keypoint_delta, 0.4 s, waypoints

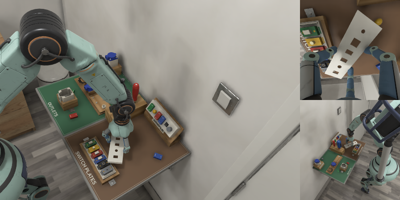R -2 904 561, 1 100 0, 100 -1 -2, 73, tips 0 -43 147, 38 24 147, -38 24 147. Base. Camera 1776, 10 74 66, 99 -14 0

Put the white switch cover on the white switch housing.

R476497496525500541471501460t500526493i485480495m515480495
